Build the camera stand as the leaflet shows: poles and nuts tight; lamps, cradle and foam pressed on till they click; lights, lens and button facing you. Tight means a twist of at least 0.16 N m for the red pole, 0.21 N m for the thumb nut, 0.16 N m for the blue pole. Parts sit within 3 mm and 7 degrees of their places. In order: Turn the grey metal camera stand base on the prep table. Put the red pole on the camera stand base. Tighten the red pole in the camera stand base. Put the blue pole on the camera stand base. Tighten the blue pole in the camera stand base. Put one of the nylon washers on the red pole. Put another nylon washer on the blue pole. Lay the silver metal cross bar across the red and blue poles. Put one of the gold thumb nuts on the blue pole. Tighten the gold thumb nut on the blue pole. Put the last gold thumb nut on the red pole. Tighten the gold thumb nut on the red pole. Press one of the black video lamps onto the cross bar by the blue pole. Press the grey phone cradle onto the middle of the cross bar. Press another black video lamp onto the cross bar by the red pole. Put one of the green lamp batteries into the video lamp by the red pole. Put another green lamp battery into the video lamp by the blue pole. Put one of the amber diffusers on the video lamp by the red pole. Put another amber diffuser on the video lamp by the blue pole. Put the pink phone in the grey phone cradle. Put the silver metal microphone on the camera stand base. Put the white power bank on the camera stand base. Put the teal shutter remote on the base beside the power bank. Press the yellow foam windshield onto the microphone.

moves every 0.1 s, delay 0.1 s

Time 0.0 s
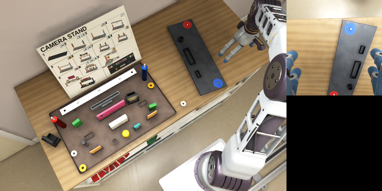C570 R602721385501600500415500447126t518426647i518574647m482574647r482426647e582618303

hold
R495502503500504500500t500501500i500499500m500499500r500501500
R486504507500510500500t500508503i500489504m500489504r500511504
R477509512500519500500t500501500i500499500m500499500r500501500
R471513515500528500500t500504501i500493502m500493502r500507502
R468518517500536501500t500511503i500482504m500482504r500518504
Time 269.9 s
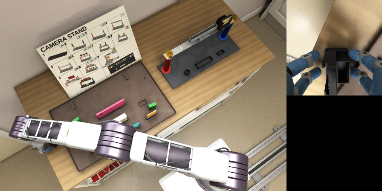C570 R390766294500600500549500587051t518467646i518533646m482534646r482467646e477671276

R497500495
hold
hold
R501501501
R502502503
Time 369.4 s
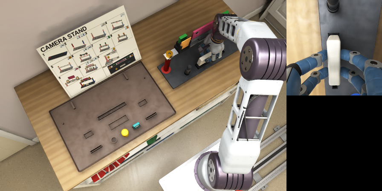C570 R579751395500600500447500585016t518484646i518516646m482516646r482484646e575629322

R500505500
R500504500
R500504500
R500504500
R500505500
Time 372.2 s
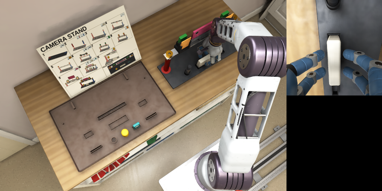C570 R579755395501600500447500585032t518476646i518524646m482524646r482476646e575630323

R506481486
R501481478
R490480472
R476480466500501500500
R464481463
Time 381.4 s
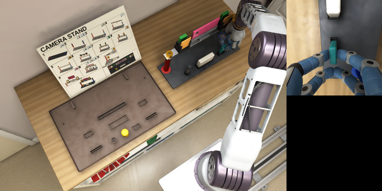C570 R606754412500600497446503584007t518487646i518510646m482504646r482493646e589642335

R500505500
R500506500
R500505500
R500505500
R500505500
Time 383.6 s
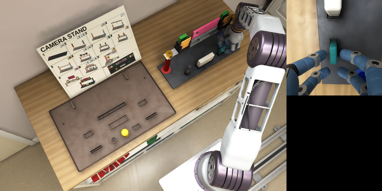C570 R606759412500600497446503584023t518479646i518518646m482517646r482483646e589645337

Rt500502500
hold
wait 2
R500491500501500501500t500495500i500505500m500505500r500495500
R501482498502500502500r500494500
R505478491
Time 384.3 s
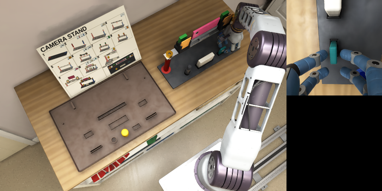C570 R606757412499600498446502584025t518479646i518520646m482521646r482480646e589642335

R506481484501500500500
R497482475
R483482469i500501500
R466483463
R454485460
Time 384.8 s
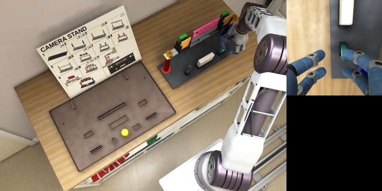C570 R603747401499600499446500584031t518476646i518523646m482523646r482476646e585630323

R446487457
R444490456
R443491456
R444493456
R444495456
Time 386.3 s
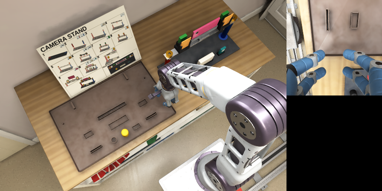C570 R517744333500600501446500584031t518476646i518524646m482523646r482476646e554612281

R442508456
R442509456499500500500
R443510457
R448511461
R454511466
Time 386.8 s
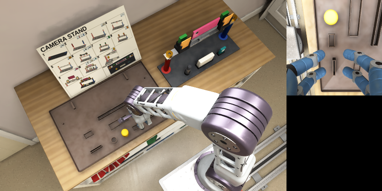C570 R488748311501600501446500584031t518476646i518524646m482523646r482476646e539615277

R468514477
R482515487
R492511496
hold
hold
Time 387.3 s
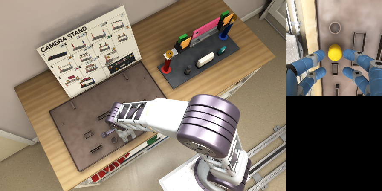C570 R477754302501600500446500584031t518476646i518524646m482523646r482476646e530618277

R500500500
R500501500
R500507500
R501514501
R501522501
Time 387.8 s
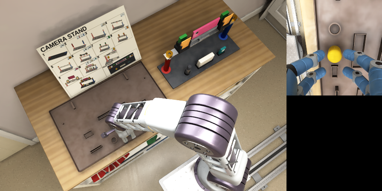C570 R477757302500600500446500584031t518476646i518524646m482523646r482476646e528619278

R501524500
R500522500
R500516500
R500509500
hold
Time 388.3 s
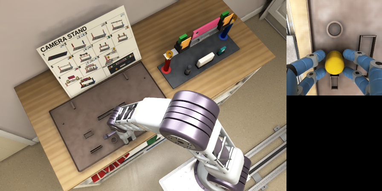C570 R477766302500600500446500584031t518476646i518524646m482523646r482476646e522623281

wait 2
Rt500502500i500497500m500497500r500503500
Rt500504500i500496500m500496500r500504500
hold
Rt500504500i500496500m500496500r500504500
Rt500504500i500496500m500496500r500504500
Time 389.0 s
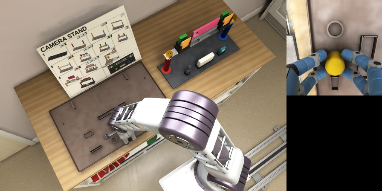C570 R477766302500600500446500584023t518481646i518520646m482520646r482480646e522623281

Rt500504500i500496500m500496500r500504500
Rt500504500i500496500m500496500r500504500
Rt500504500i500496500m500496500r500504500
Rt500504500i500496500m500496500r500504500
Rt500499500i500496500m500501500r500504500
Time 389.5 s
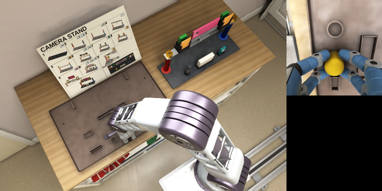C570 R477766302500600500446500584013t518486647i518515647m482515647r482485646e522623281

Rt500501500i500499500m500499500r500501500
Rt500505498i500493497m500493497r500506497
Rt500510497i500487495m500486495r500512495
Rt500512495i500484493m500483493r500516493
R501496501m500485494
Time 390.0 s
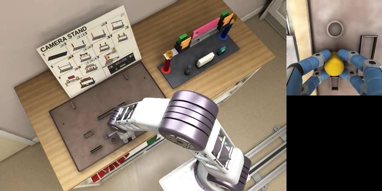C570 R477766302500600500446500584008t519488646i518513646m482512646r482488645e522623281

R502488502t500506498i500491496m500492497r500509497
R509482508500498500500r500505498
R519479517500495500500t499504499i500493498m500493498r500506498
R532479528500488500500r500507498
R541478536500482500500t500505498
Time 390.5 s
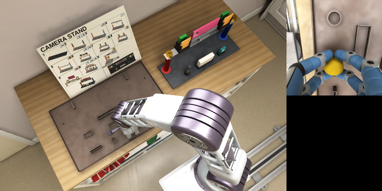C570 R484758309500600500440500580000t519492645i518507644m482508645r482492644e532618281

R547479541500477500500t500505498i500493497m500493497
R549481543501475500500t500506498i500492497m500491497r500509497
R550483544501474500500t500507497i500490496m500489495r500510495
R551484543501474499500t500508497i500489495m500488495r500512495
R551485544501474499500i500489495m500488494
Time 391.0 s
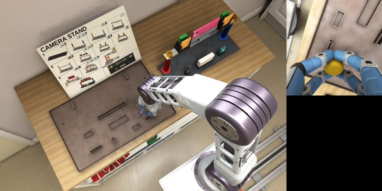C570 R509748330499600500412499547000t519494645i518505644m482505644r482493644e550613284

R550485544501473499500m500489495
R551487545500473499500i500490496
R551488545501473499500i500492496m500491496r500509496
R551489546501474499500t499505498i500493497m500492497r500508497
R551489545501474499500t499504499i500494498m500493498r500507498
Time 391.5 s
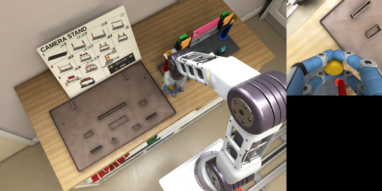C570 R535741353499600500400499502000t519494645i518505644m482506645r482494645e560613289

R550492545501476499500i500495498m500494498r500506498
R547495543501480499500t500503499i500496499m500495498r500505498
R538500540501486499500t500502499i500497499m500497498r500504498
R526504534500492499500t500501500i500499500m500498499r500502499
R511508528t499500500m500499500r500501500
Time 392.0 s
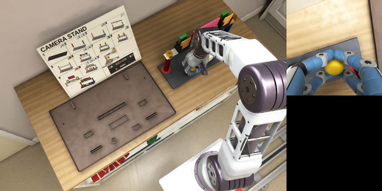C570 R557739373499600499404499472000t519493646i518506645m482506645r482494645e567617301

R499511523i500500501m500499500r500500501
R493510515t499499500i500501500m500500501
R495505507
Ri500501500m500501500r500499500
Ri500501501
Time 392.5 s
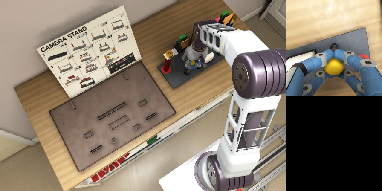C570 R556743380500600499404500471000t519492646i518507645m482507646r482493646e565620308

Ri500501501
R499500501i500501501
R498502502
R497503503
R498504502t499500500i500501500
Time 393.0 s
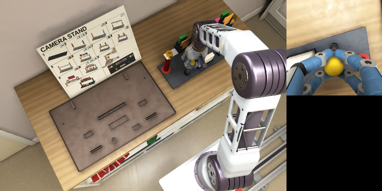C570 R555743381500600500404500471000t520492646i518508646m482509646r482491647e565621309

R499505500t498501500m500499500
R500506499
R500506500
R500505500
R500505500
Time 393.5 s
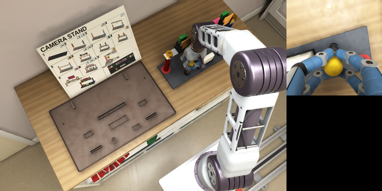C570 R555746381500600500404500471001t521493646i518510646m482510647r482488648e565621310

R500505500
R500506500
R500506500
R500505500
R500505500
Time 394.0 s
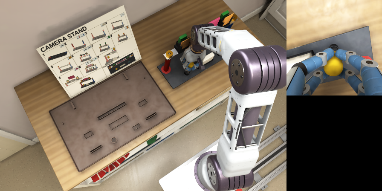C570 R555749381500600500404500471001t521493646i518510646m482510647r482488648e565622312

R500505500
R500506500
R500505500
hold
R500500500
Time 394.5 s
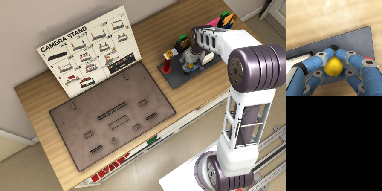C570 R555751381500600500404500471001t521493646i518510646m482510647r482488647e564623313

hold
hold
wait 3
Rt499499500i500499500m500498499r500503499
Rt499494501i500504500m500503500r500499499
Rt498488501i500510500m500509500r500493499
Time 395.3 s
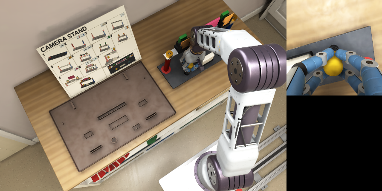C570 R555751381500600500404500471001t522492646i518510646m482510647r482487648e564623313

Rt498485501i500512500m500512500r500491499
Rt498487500i500511500m500512500r500490500
Rt499494500i500509500m500510500r500494500
Rt499499500r500498500
Ri500501500m500501500
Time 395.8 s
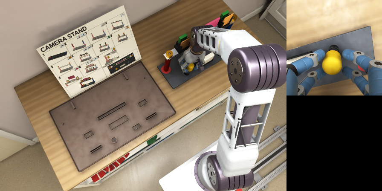C570 R555751381500600500404500471032t519477647i518525646m482525647r482477647e564623313

Ri500498500m500498500
hold
hold
hold
hold
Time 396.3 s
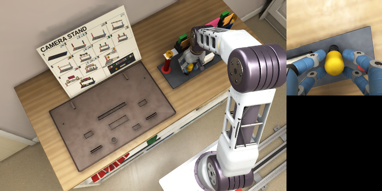C570 R555751381500600500404500471029t518478647i518523646m482523647r482477647e564623313

hold
hold
R500492500t500496500i500503500m500503500r500497500
R501483499t500493500i500507500m500507500r500493500
R502477497t500490500i500510500m500510500r500490500
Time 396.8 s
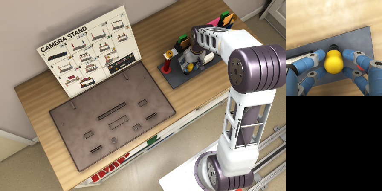C570 R555747380500600500404500471035t518474647i518525646m482525647r482475647e565622311

R504476493t500489500i500511500m500511500r500489500
R509474486t500489500i500512500m500512500r500488500
R513469480t500489500i500511500m500511500r500489500
R514458478t500493500i500508500m500508500r500492500
R512448480
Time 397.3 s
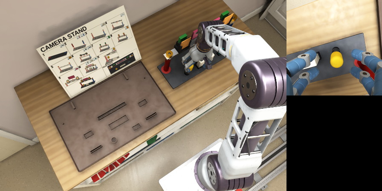C570 R560732373500600500404500471067t518458647i518541646m482541647r482459647e568615296

R510446483
R509450486
R507461489
R505473492
R502487496
